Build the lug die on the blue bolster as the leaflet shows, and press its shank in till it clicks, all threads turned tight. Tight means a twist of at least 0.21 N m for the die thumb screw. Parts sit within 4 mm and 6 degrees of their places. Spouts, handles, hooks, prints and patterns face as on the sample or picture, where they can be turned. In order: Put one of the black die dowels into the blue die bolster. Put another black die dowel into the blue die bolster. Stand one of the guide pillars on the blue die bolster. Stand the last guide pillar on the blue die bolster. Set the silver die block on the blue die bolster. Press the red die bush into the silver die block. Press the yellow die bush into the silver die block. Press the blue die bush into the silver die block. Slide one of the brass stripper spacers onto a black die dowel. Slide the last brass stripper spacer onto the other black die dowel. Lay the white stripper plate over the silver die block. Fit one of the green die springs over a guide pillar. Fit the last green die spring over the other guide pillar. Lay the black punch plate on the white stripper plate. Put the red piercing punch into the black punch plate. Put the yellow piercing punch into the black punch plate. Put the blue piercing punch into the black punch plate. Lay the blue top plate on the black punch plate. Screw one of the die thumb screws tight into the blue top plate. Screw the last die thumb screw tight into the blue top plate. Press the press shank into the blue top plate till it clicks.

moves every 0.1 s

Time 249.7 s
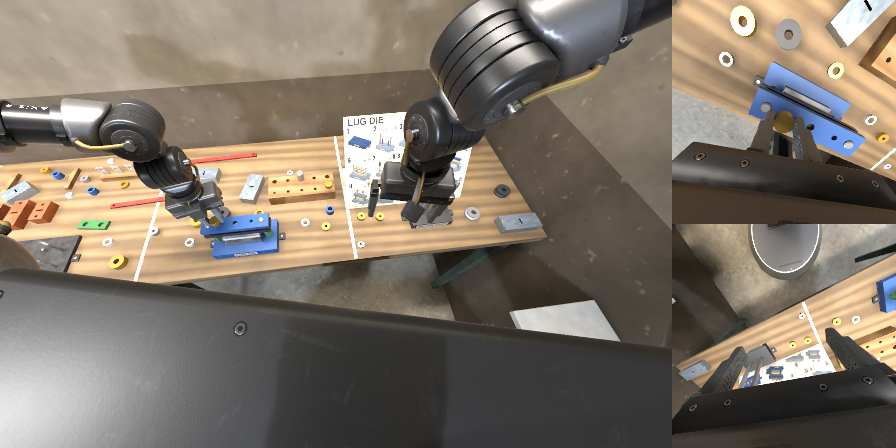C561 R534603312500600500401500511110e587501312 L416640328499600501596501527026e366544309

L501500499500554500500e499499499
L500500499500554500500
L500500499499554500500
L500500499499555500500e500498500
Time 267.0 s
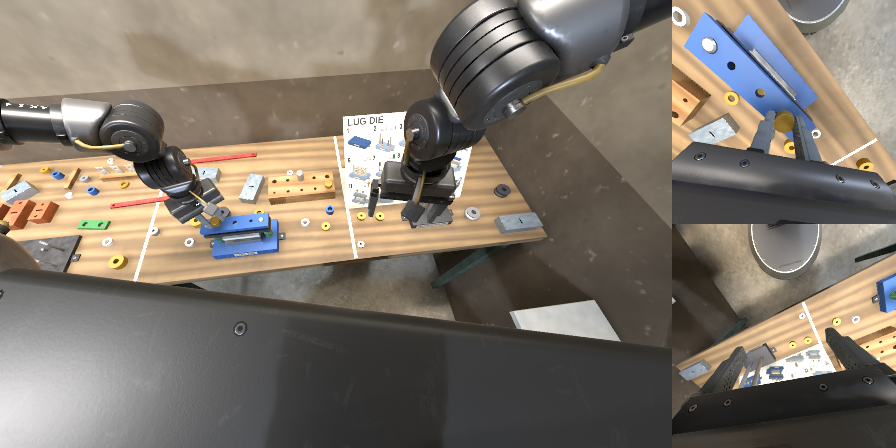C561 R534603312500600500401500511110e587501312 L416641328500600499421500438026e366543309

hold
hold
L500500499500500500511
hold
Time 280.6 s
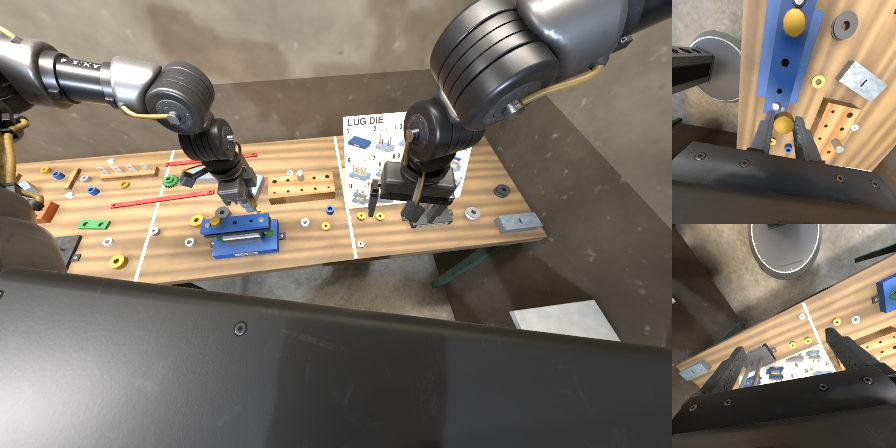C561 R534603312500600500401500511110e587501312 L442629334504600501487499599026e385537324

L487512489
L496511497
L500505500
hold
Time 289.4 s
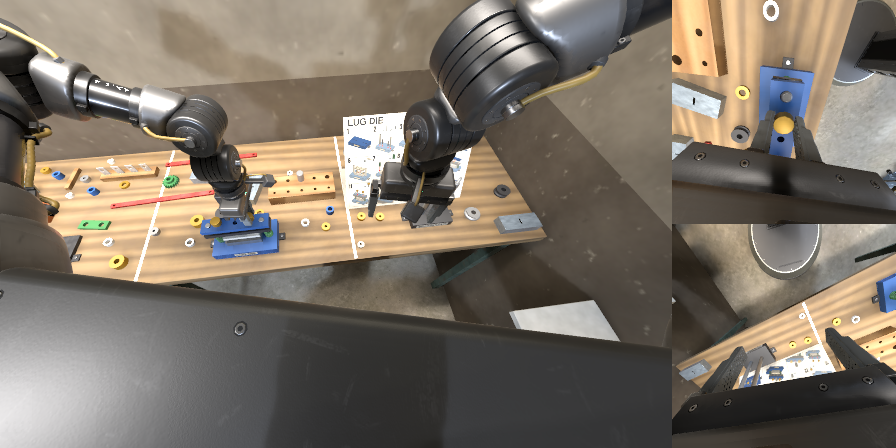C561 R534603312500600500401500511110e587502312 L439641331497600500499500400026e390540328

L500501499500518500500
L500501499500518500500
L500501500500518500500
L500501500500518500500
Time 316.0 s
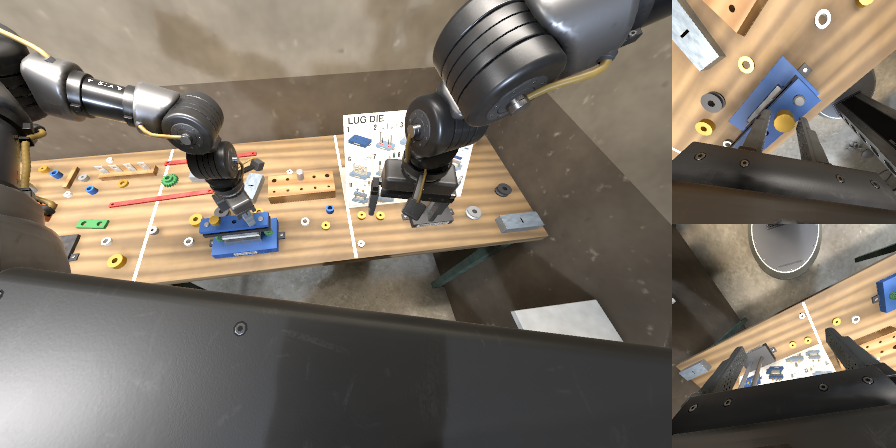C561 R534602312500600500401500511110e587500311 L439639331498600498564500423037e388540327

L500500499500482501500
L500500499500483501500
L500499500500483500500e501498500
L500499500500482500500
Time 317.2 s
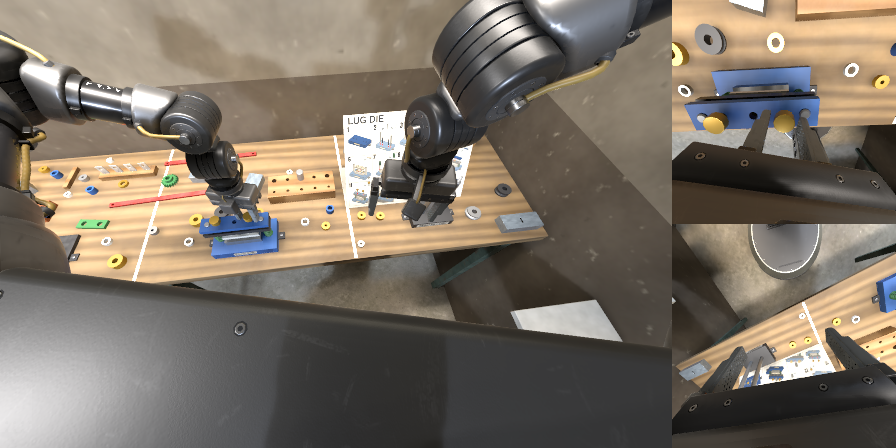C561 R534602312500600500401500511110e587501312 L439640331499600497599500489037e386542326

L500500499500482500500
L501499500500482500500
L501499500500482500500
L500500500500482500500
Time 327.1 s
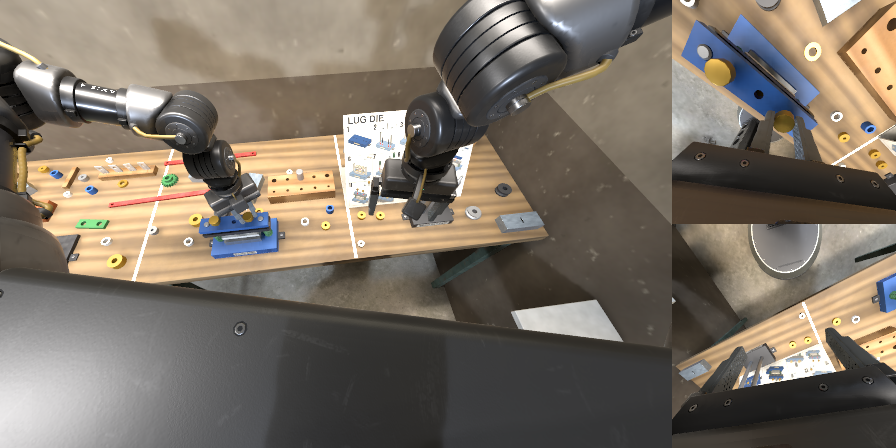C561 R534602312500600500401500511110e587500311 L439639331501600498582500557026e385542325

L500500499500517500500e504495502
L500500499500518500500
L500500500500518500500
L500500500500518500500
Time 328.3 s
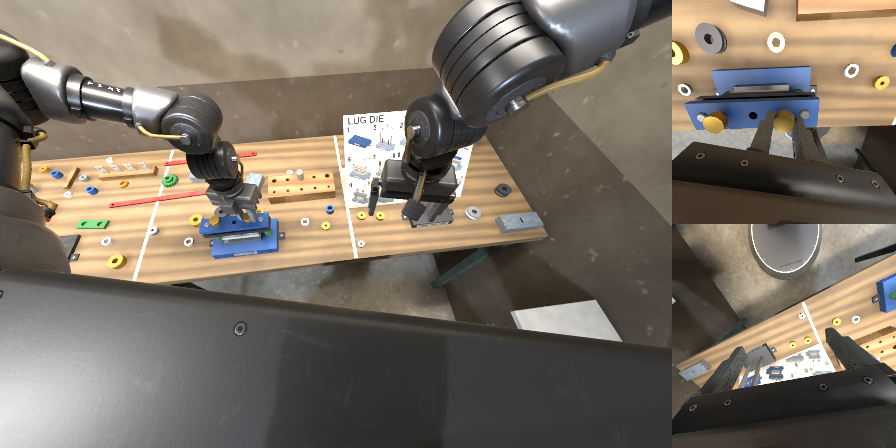C561 R534602312500600500401500511110e587501311 L439640331499600497599501483026e387541326

L500500500500518500500
L500500500500518500500
L500500499500518500500e501496501
L500500499500518500500
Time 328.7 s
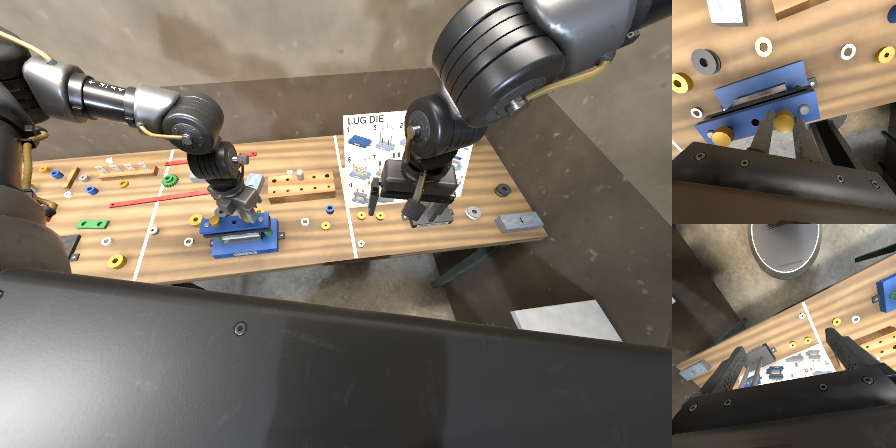C561 R534602312500600500401500511110e587501311 L439640331498600497591501458026e388541327

L500500499500517500500
L500500500500518500500
L500500500500518500500
L500500500500518500500
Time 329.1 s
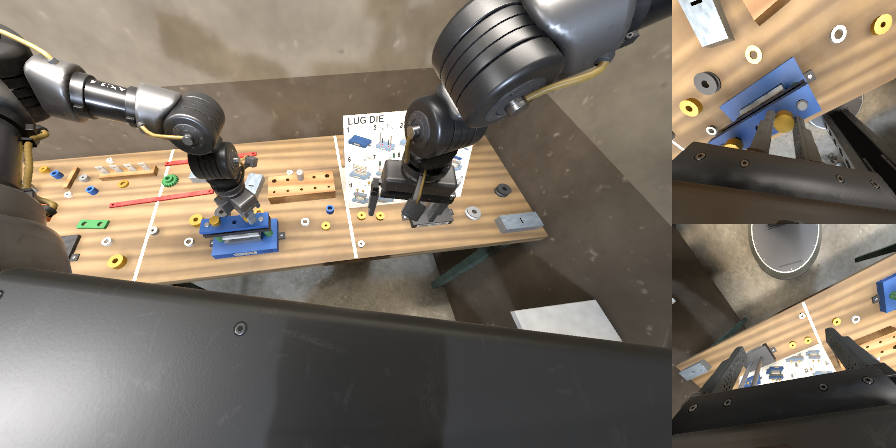C561 R534602312500600500401500511110e587501312 L439640331498600498577500437026e388541327

L500500499500514500500
hold
hold
hold
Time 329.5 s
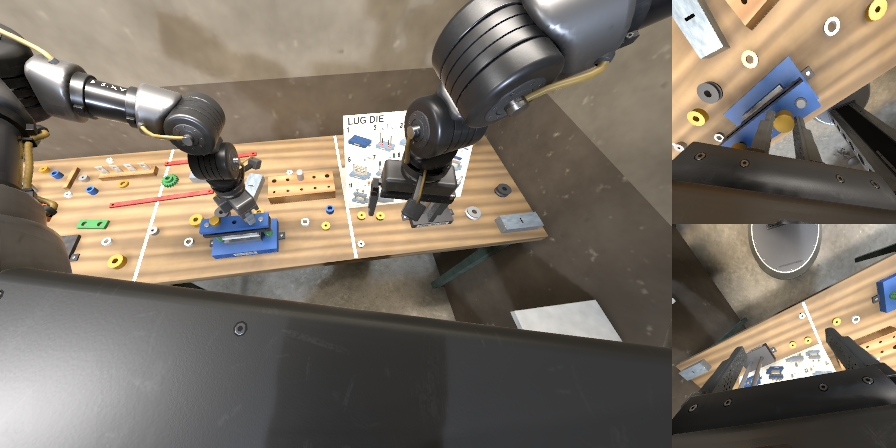C562 R534602312500600500401500511110e587501311 L439640331497600498571501430026e388541327

L500500499500507500500
L500500500500514500500
L500500500500518500500
L500500500500518500500e502497501
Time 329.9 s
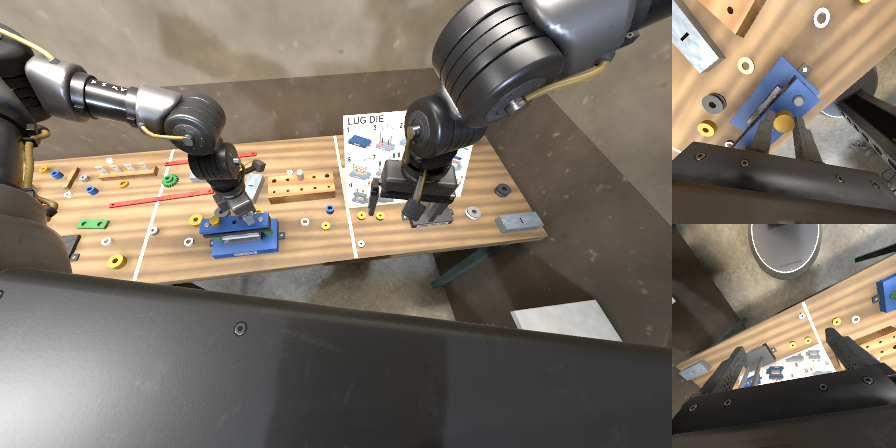C561 R534602312500600500401500511110e587501312 L439640331497600499556500417026e388541327

L500500499500518500500
L500500500500518500500
L500500500500518500500
L500500500500518500500
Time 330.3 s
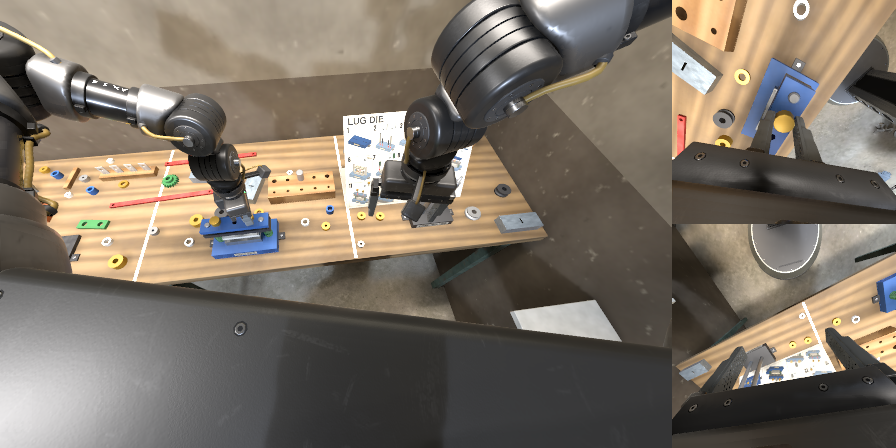C561 R534602312500600500401500511110e587501312 L439640331497600499533500406026e389540327

L500500500500518500500
L500500500500518500500
L500500500500518500500
L500500500500518500500
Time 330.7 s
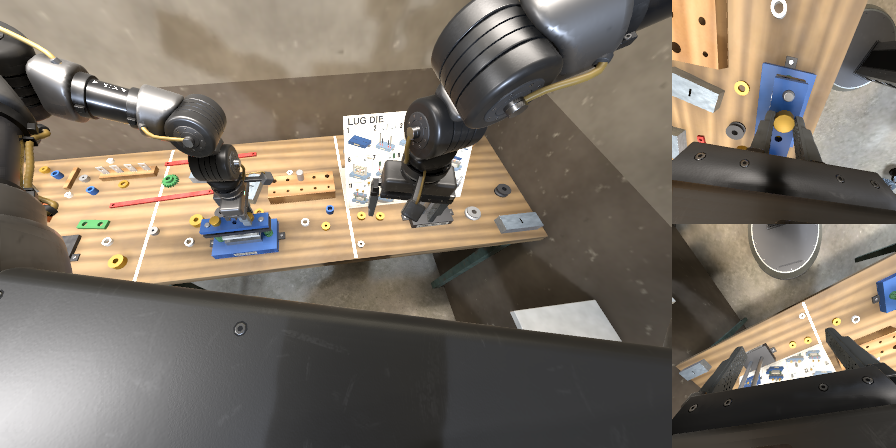C561 R534602312500600500401500511110e587501312 L439640331497600500508500400026e389540327

L500500500500518500500e500497500
L500500500500518500500
L500500500500518500500
L500500500500517500500
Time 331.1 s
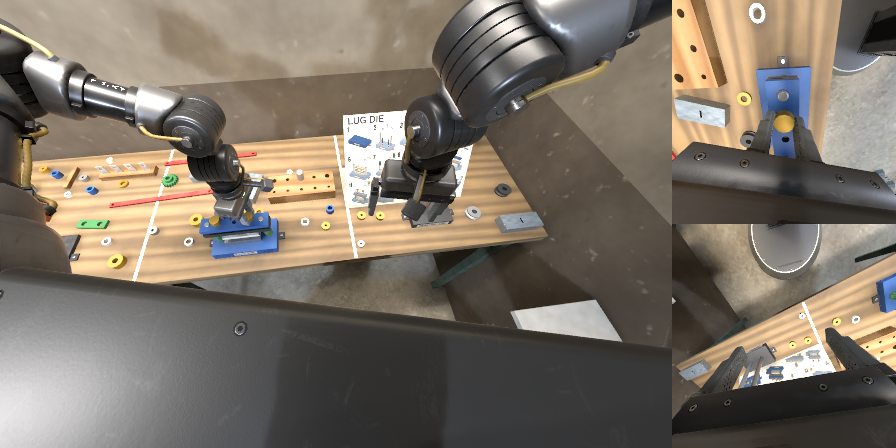C561 R534602312500600500401500511110e587501312 L439640331497600501482500402026e389539327

L500500500500517500500
L500500500500518500500
L500500500500518500500
L500500500500518500500
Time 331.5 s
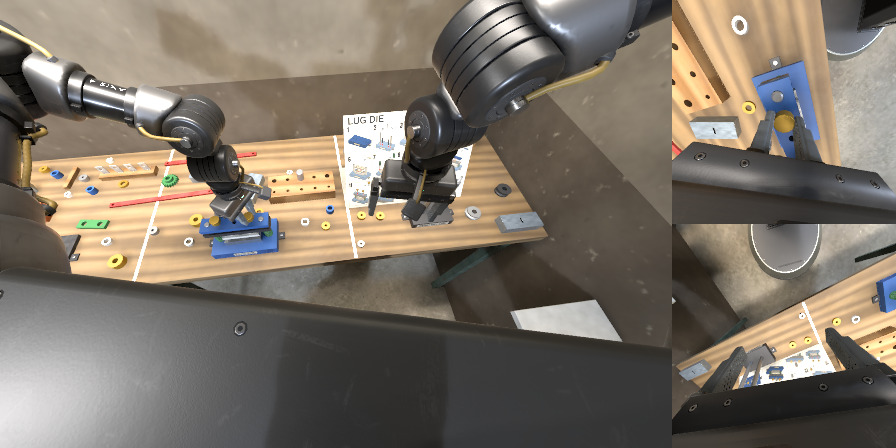C561 R534602312500600500401500511110e587501312 L439640331497600502458500409026e389539327

L500500500500518500500e501498500
L500500500500518500500
L500500500500518500500
L500500500500518500500
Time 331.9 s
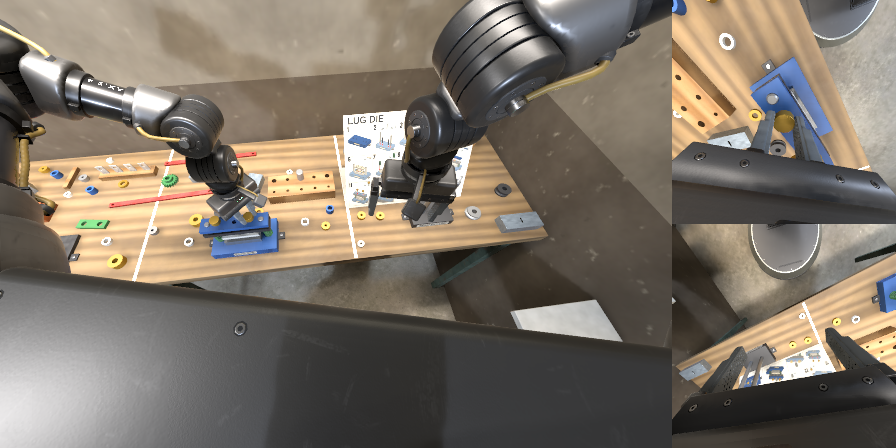C561 R534602312500600500401500511110e587501312 L439640331498600502439500421026e388539327

L500500500500518500500
L500500500500517500500
L500500500500518500500
L500500500500518500500e501497500
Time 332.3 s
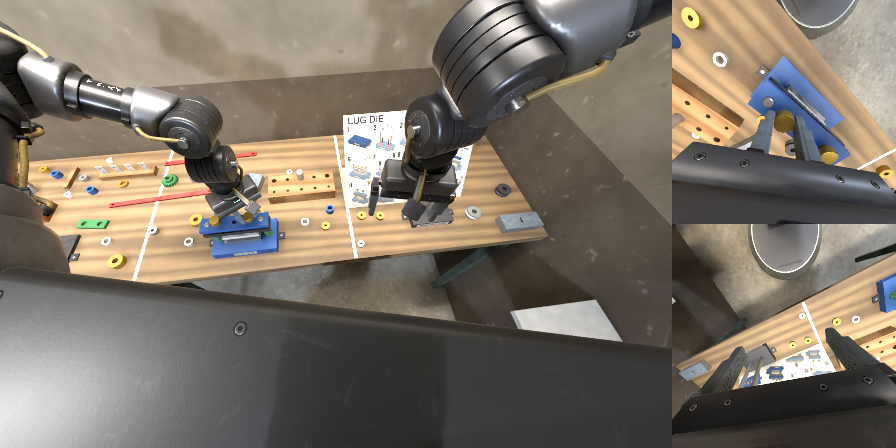C561 R534602312500600500401500511110e587501312 L439640331498600503421500439026e388539327

L500500500500518500500
L500500500500518500500
L500500500500518500500
L500500500500516500500
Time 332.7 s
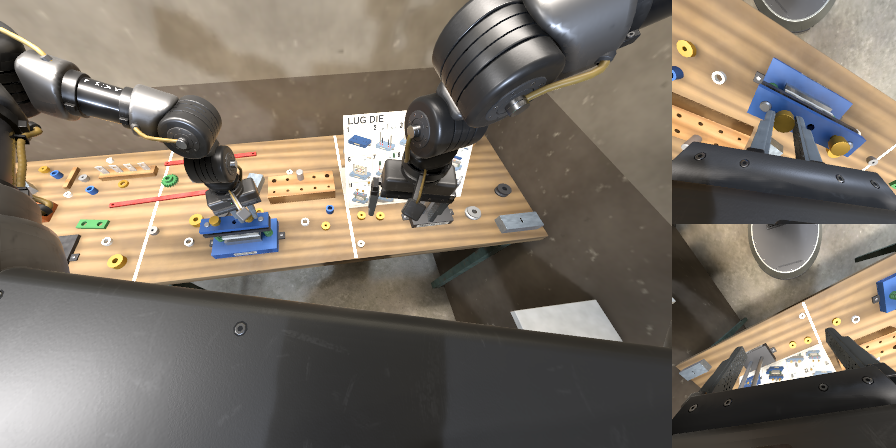C561 R534602312500600500401500511110e587501312 L439640331499600503408500461026e388538327

L500500500500511500500
hold
hold
hold
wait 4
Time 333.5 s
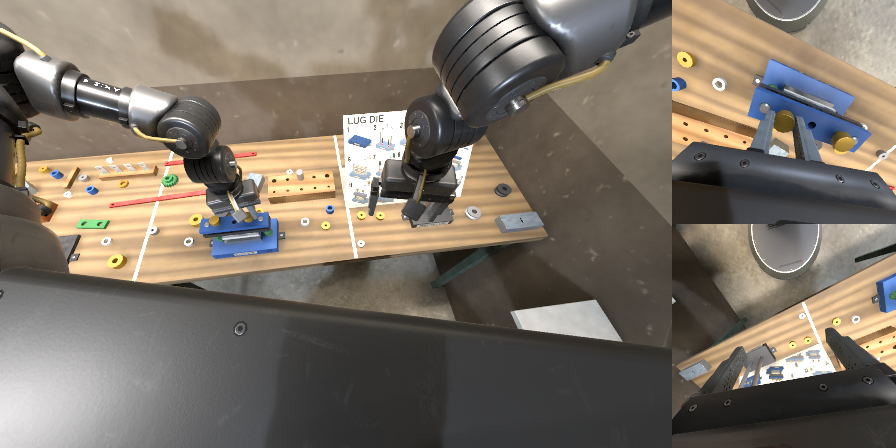C561 R534602312500600500401500511110e587501312 L439640331499600503404500470026e388538326

L500500500500500500511
hold
hold
hold
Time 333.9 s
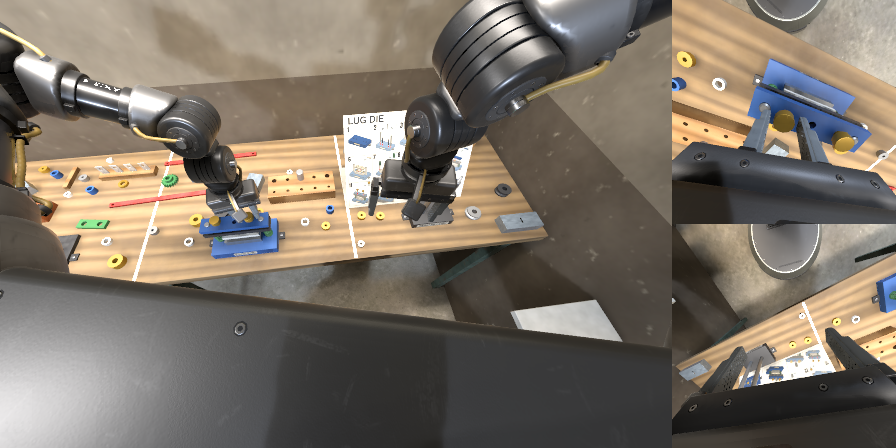C561 R534602312500600500401500511110e587501312 L439640331500600503404501471037e388538326

L501500500500496500500
L501500500500489500500
L500500500500484500500
L499499500500482500500
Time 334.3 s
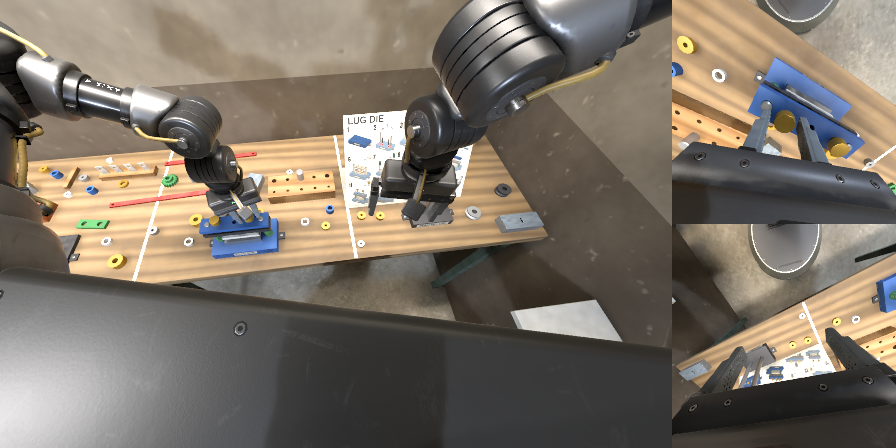C561 R534602312500600500401500511110e587501312 L439640332499600503410501455037e388539327

L499499500500482500500
L500500500500482500500
L501500499500482500500e504497502
L501500499500482500500
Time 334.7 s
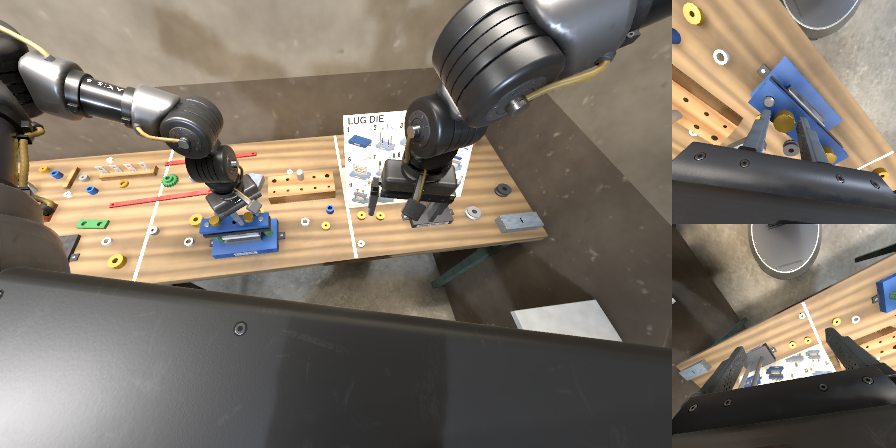C561 R534602312500600500401500511110e587501312 L439640331498600503425501434037e388539327

L500500500500482500500
L499500500500482500500
L499500500500482500500
L500500500500482500500
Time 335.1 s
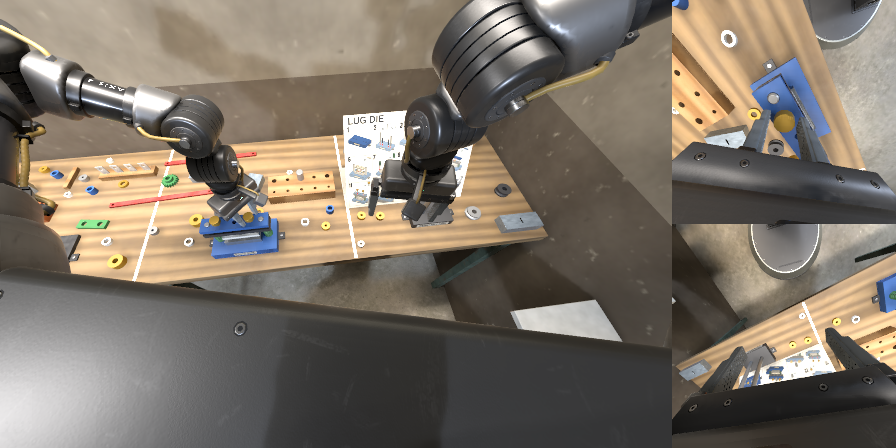C561 R534602312500600500401500511110e587501312 L439640331498600502445500417037e389539327

L500500500500483500500
L500499500500483500500
L500500500500482500500
L500500499500482500500
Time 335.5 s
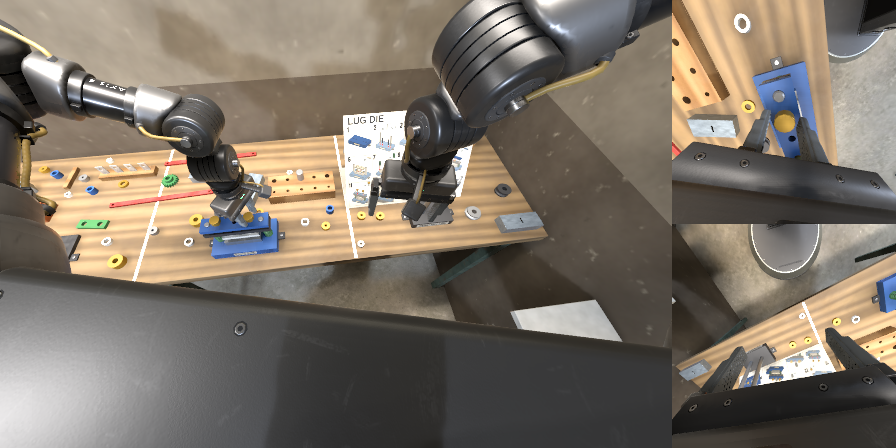C561 R534602312500600500401500511110e587501312 L439640331497600501467500405037e389539327

L500500499500482500500
L500500500500482500500
L500500500500482500500
L500500499500482500500e503497501
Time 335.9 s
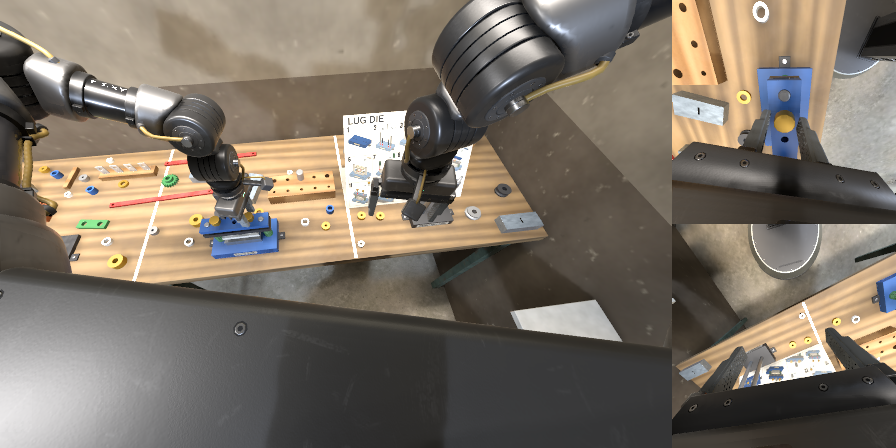C561 R534602312500600500401500511110e587501312 L439640331497600501493500400037e389540327

L500500499500483500500
L500499500500483500500
L500500500500482500500
L500500500500482500500
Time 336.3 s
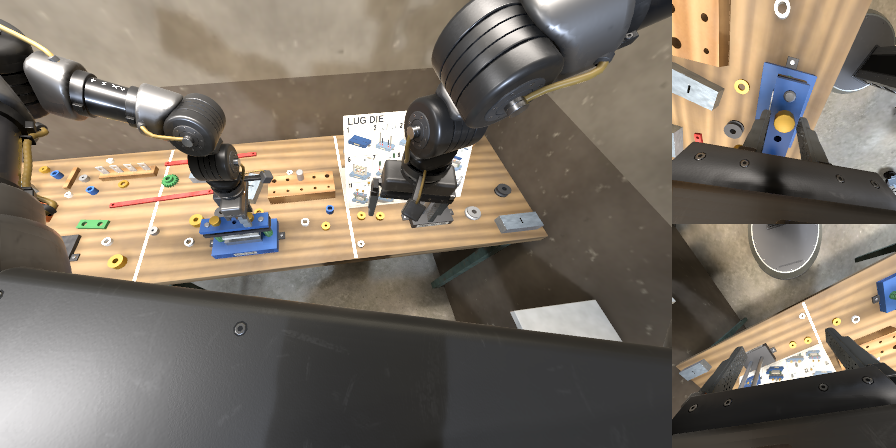C561 R534602312500600500401500511110e587501312 L439640331497600500518500402037e389539327

L500500499500482500500
L500500499500482500500
L500500499500482500500
L501500500500483500500
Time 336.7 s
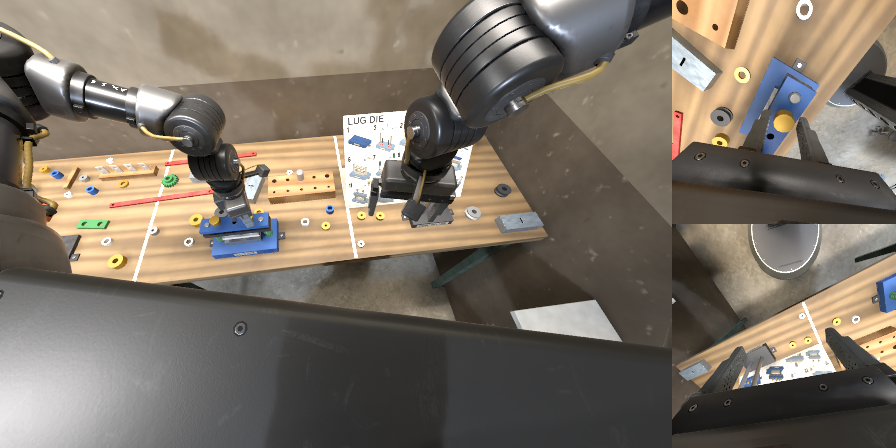C561 R534602312500600500401500511110e587501312 L439640331497600499543500410037e389540327

L501499500500483500500
L500499500500482500500
L500500500500482500500
L500500500500482500500
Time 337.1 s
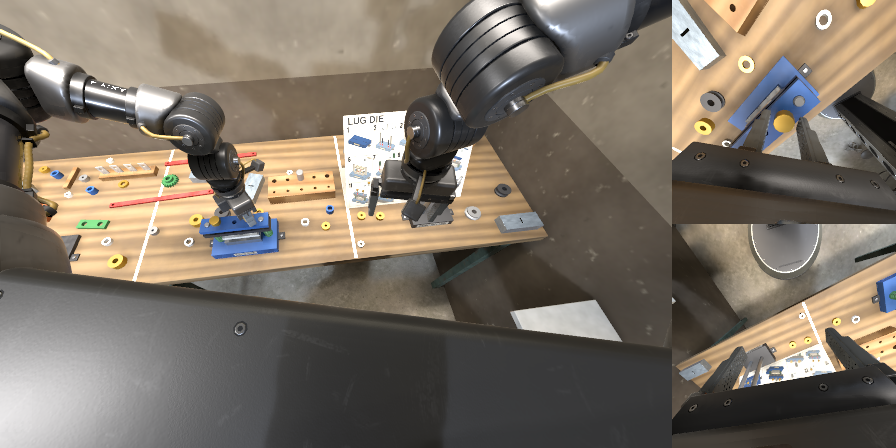C561 R534602312500600500401500511110e587501312 L439640331498600498564500423037e388541327

L500500500500482500500
L500500500500483500500e501498500
L500500500500483500500
L501500500500482500500
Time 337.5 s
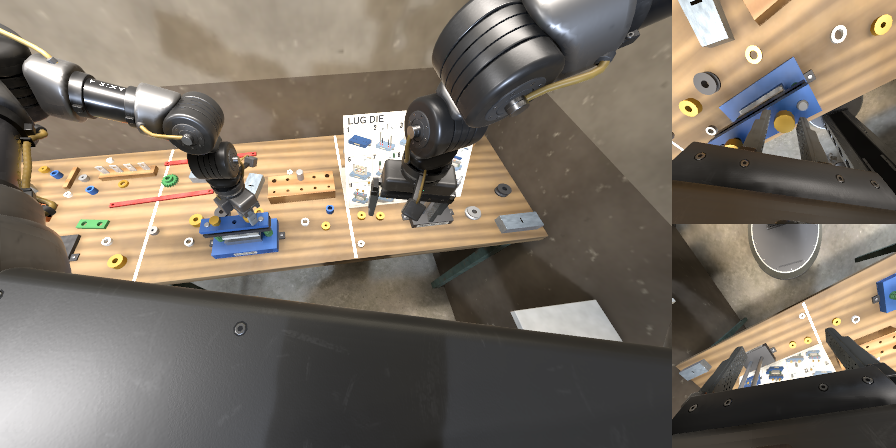C561 R534602312500600500401500511110e587501312 L439640331498600498581500442037e388540327

L501499499500482500500
L500500499500482500500
L500500500500482500500
L500500500500482500500
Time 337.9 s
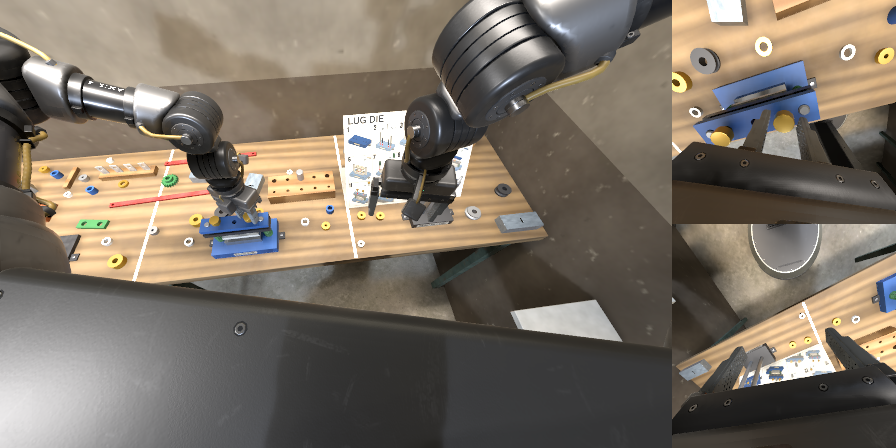C561 R534602312500600500401500511110e587501312 L439640331499600497594500465037e387541327

L500500500500483500500
L500500500500483500500
L500500500500482500500
L500500500500482500500
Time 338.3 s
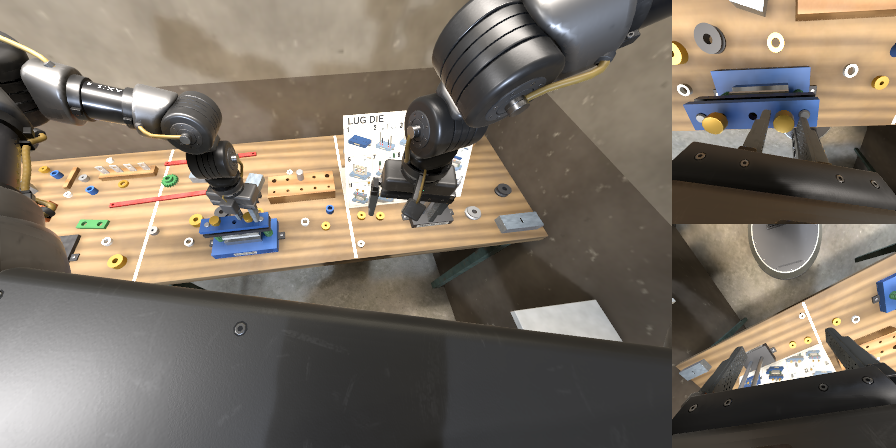C561 R534602312500600500401500511110e587501312 L439640331500600497599500490037e386542326

L500500499500482500500e501497500
L500500500500482500500
L501499500500482500500
L500500500500482500500
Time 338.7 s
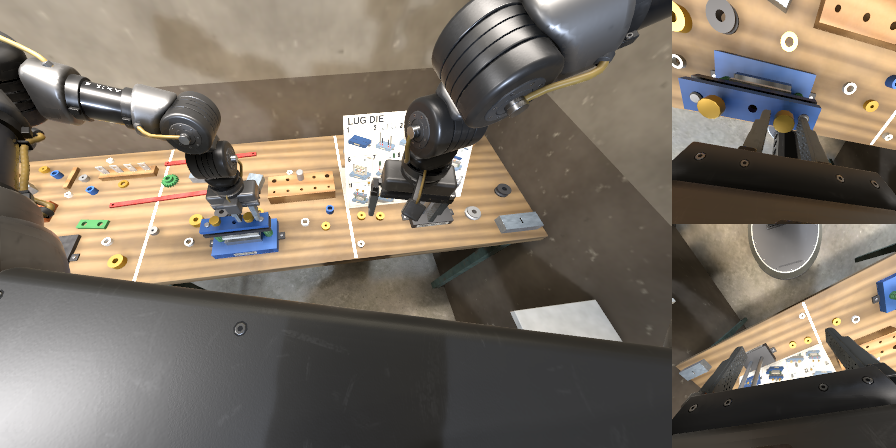C561 R534602312500600500401500511110e587501312 L439640331500600497599500513037e386541326

L500500500500483500500
L500500500500483500500
L501500500500482500500
L501500499500482500500
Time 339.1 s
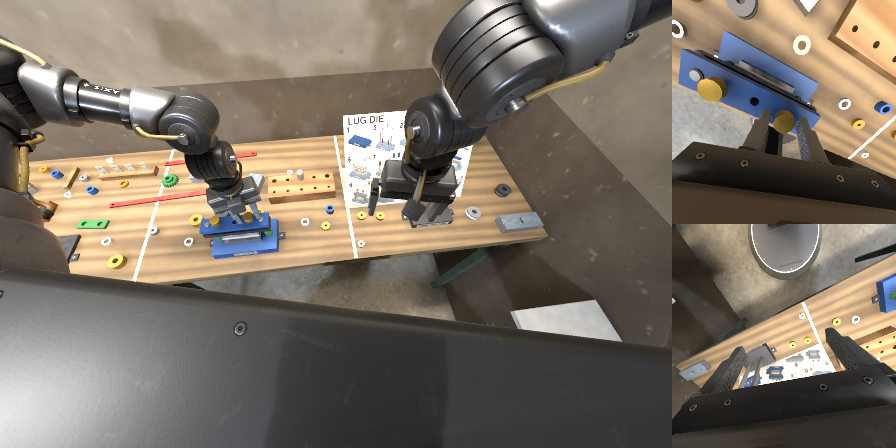C561 R534602312500600500401500511110e587501312 L439640331501600497591500541037e385542325

L500500499500482500500
L500499500500483500500
L500499500500483500500
L500500500500482500500
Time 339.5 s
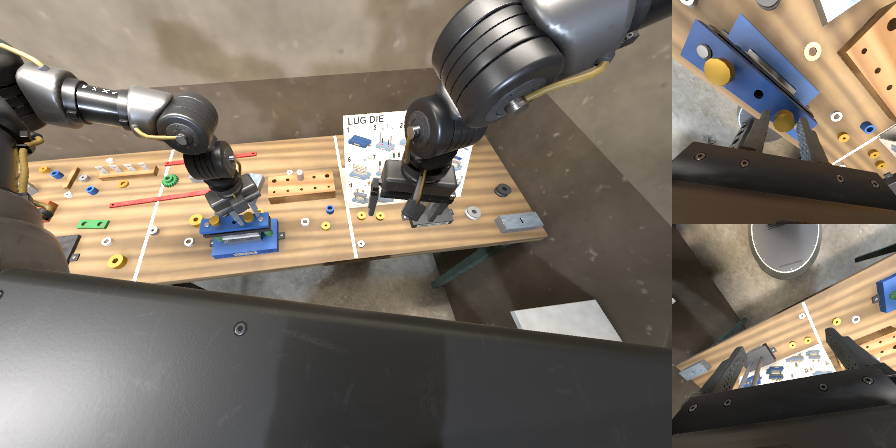C561 R534602312500600500401500511110e587501312 L439640331502600497578500562037e384543325

L500500500500482500500
L500500500500482500500
L500500500500486500500
hold
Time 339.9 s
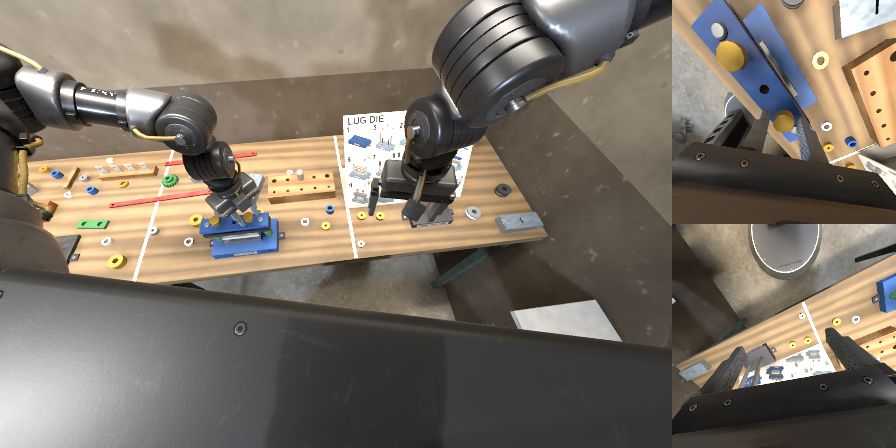C561 R534602312500600500401500511110e587501312 L439640331503600498563500578037e384544324

hold
hold
L500500500500493500500e503495501
L500500500500485500500
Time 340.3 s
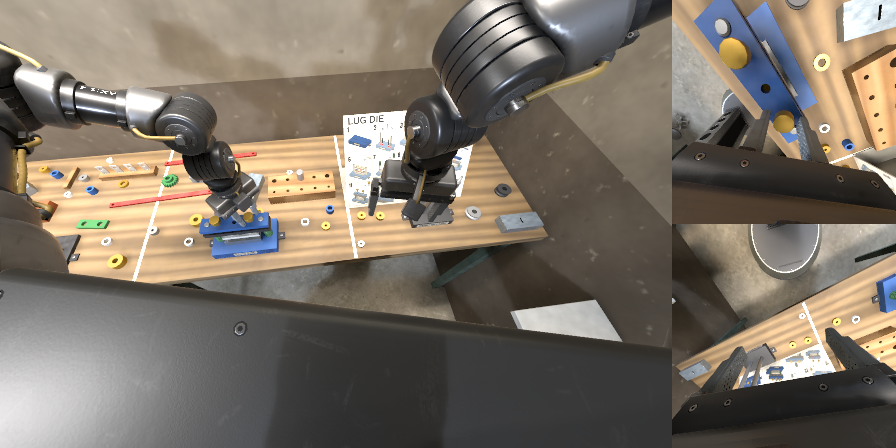C561 R534602312500600500401500511110e587501312 L439640331503600498557500582037e384543324

L501499500500482500500
L501499499500482500500
L500500499500482500500
L500500500500482500500
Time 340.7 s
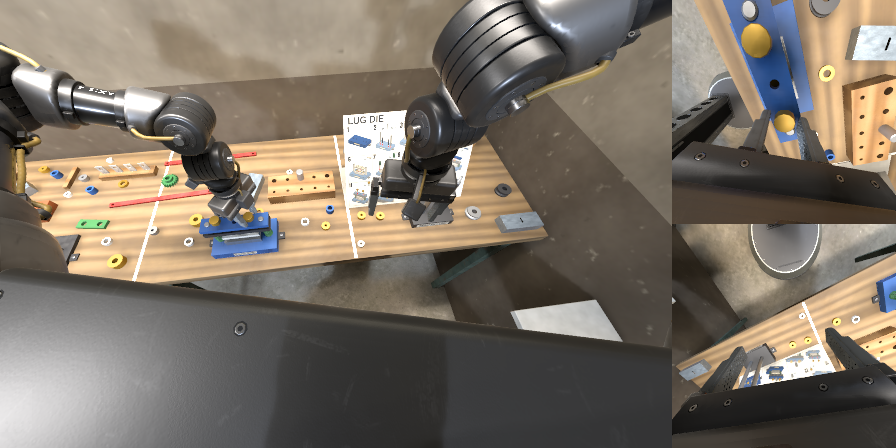C561 R534602312500600500401500511110e587501312 L439640331503600499537500593037e384543324

L500500501500482500500
L500500500500483500500
L500500500500483500500
L500500500500482500500
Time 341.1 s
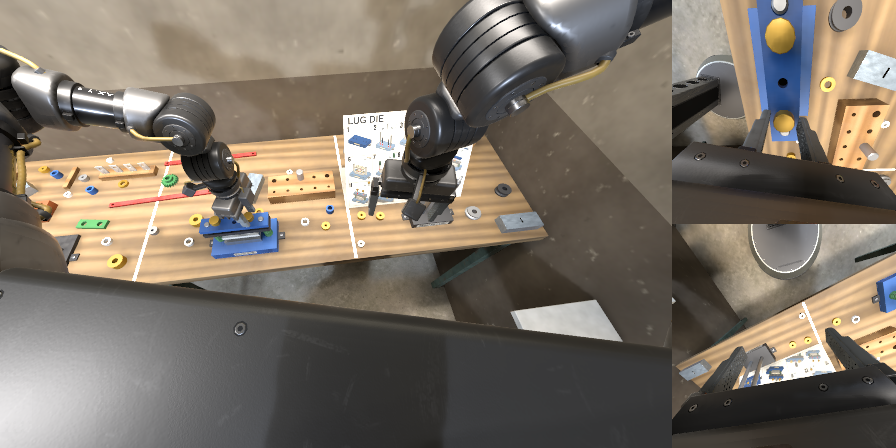C561 R534602312500600500401500511110e587501311 L439640331503600500513500599037e383544324

L500500500500482500500
L500500500500482500500
L500500500500483500500
L500500500500483500500
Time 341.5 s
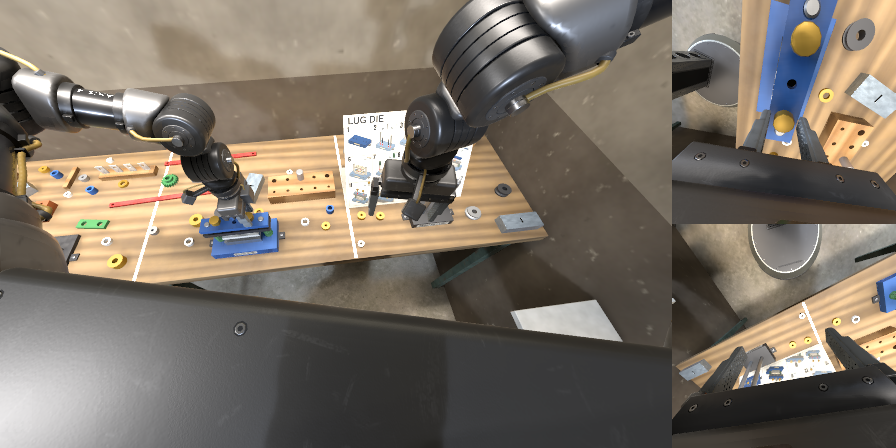C561 R534602312500600500401500511110e587501312 L439640331503600501484500599037e383544324

L500500500500482500500
L500499500500482500500
L500499500500482500500e502496501
L500500500500482500500
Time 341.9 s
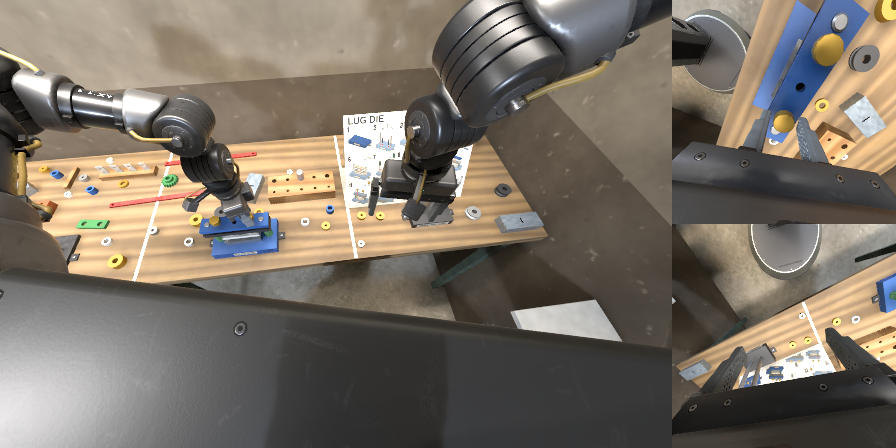C561 R534602312500600500401500511110e587501312 L439640331503600501459500591037e383545324

L501500500500482500500
L500500500500483500500
L500500500500483500500
L500500500500482500500
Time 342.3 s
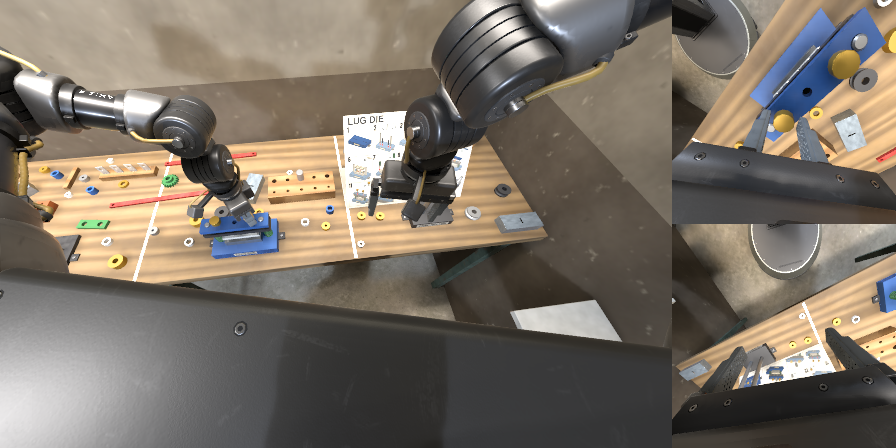C561 R534602312500600500401500511110e587501312 L439640331503600502440500580037e383545324

L500500500500482500500
L500500500500482500500
L500500499500482500500
L500500499500482500500
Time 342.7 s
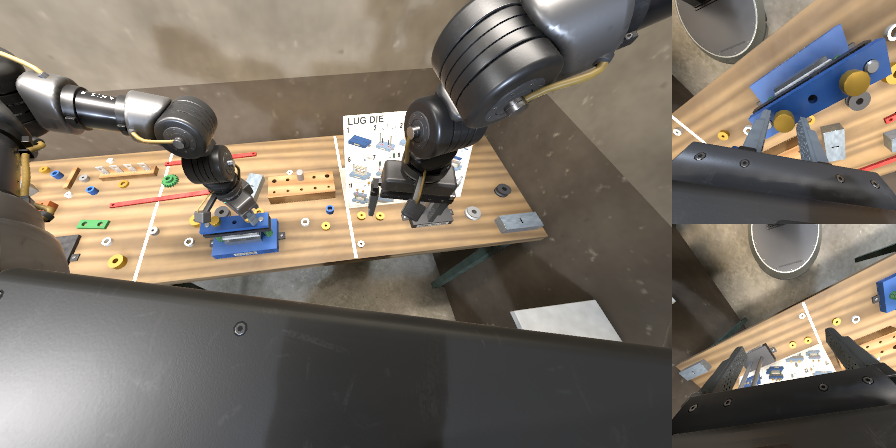C561 R534602312500600500401500511110e587501312 L439640331502600503419500559037e383545324

L500499500500483500500
L500499500500483500500
L500500500500482500500e502499501
L500500500500482500500
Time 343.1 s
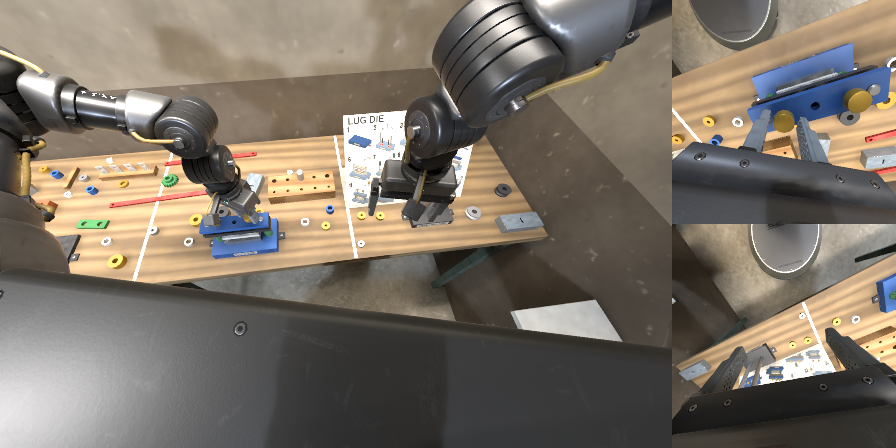C561 R534602312500600500401500511110e587501312 L439640331501600503408500540037e384545324

L500500500500482500500
L500499500500484500500
L500500500500489500500
hold
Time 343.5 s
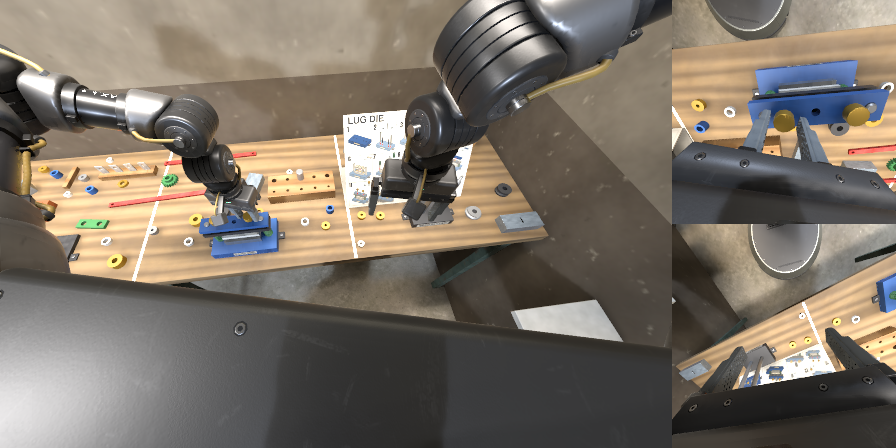C561 R534602312500600500401500511110e587500311 L439639332501600503402500518037e384545325

hold
hold
L501500499500501500463
hold
L500500500
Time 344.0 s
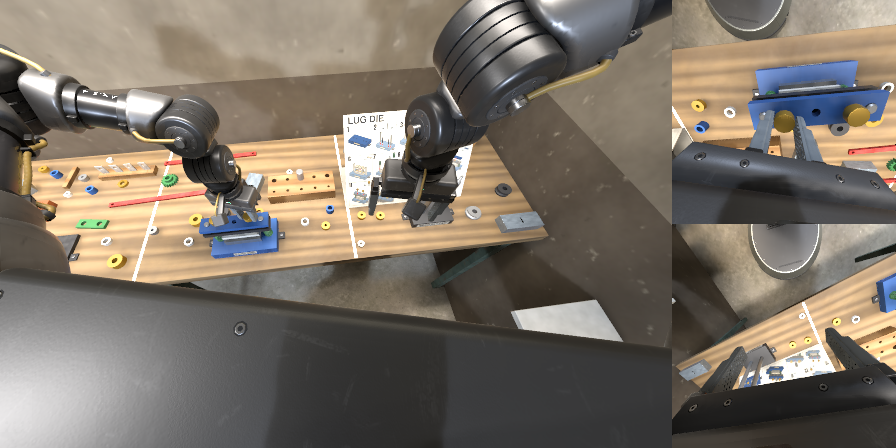C561 R534602312500600500401500511110e587500311 L439639331500600503402500519027e384545325

hold
hold
hold
L500500500500503500500
L500500500500510500500
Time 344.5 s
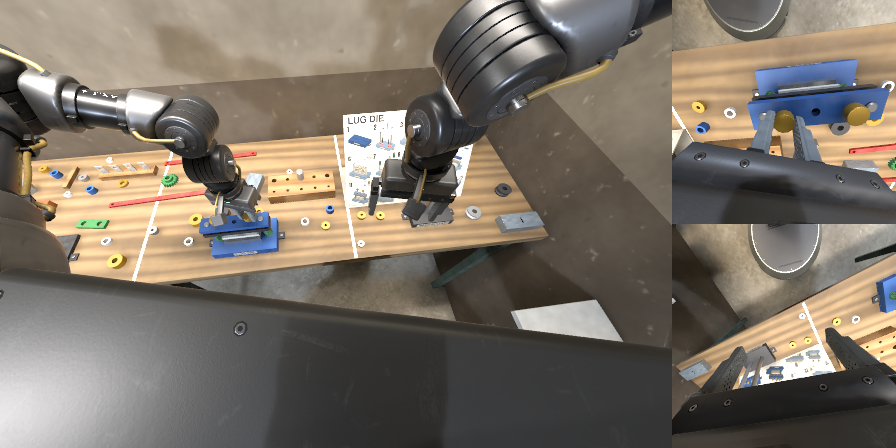C561 R534602312500600500401500511110e587500311 L439639331501600503402500522026e384545325

L500500500500516500500
L500500500500518500500e500496500
L501500500500518500500
L501500500500518500500
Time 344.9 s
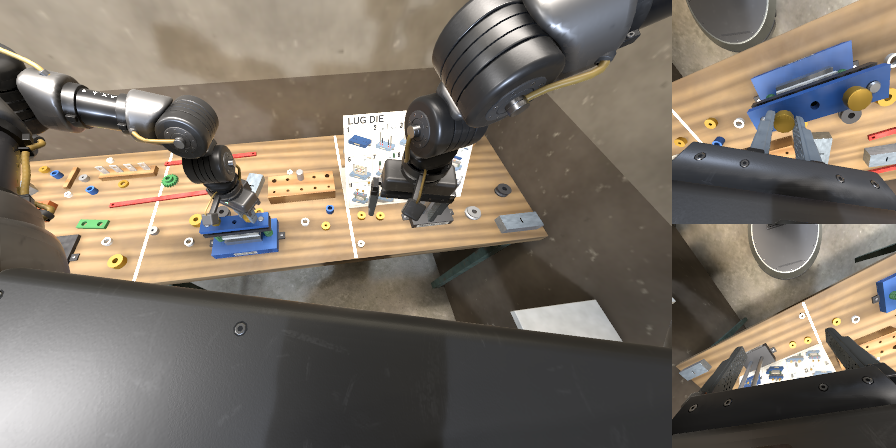C561 R534602312500600500401500511110e587501312 L439640331501600503411500545026e384545325

L501500500500518500500
L500500500500518500500
L500500500500518500500
L500500500500518500500
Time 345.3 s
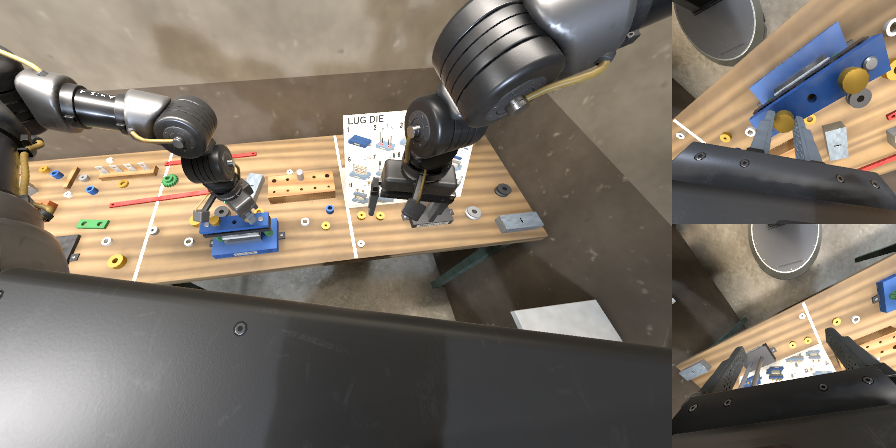C561 R534602312500600500401500511110e587501312 L439640331502600502426500567026e383545324

L501500500500518500500
L501500500500518500500
L501500500500518500500
L501500500500518500500
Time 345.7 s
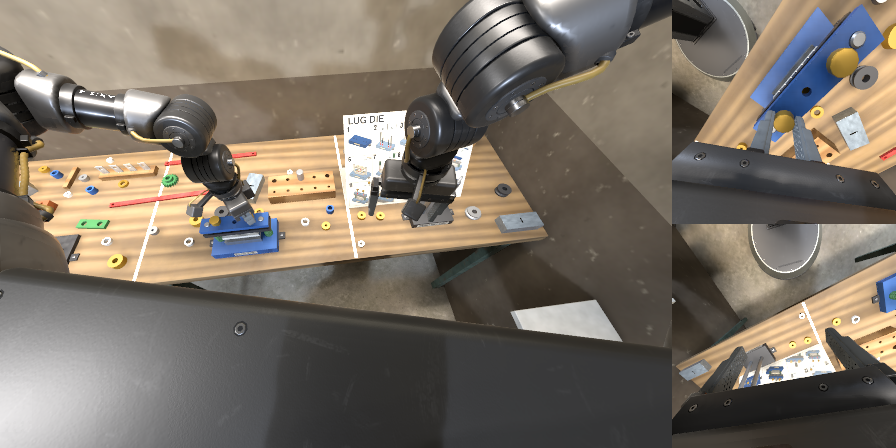C561 R534602312500600500401500511110e587501312 L439640331503600502445500584026e383545324

L500500500500518500500
L500500500500518500500e500497500
L500500500500517500500
L501500500500517500500
